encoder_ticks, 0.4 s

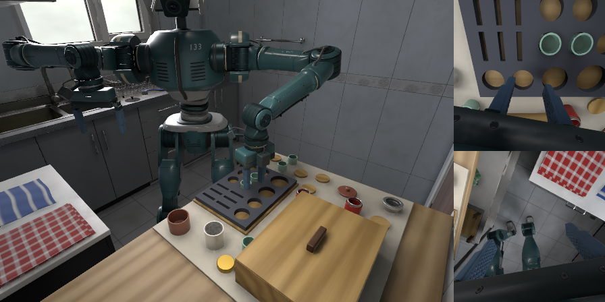R joints 104 55 -95 124 -80 91 -111, 367 -200 245, 0 0 -100, -1 -100 0, 110. L joints 94 55 -112 108 -93 71 -90, 427 255 96, -1 -1 -100, -61 80 0, 45. Torso joints 422. Base. Camera 1031 210 534, -87 -5 -48, -4 100 -3
3234,2673,971,3455,1143,3089,784,110,3113,2672,774,3274,988,2860,1026,45,422,0,0,2048

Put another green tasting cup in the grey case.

3233,2673,971,3454,1144,3088,784,110,3070,2515,822,2986,1053,2868,1067,48,422,0,0,2048
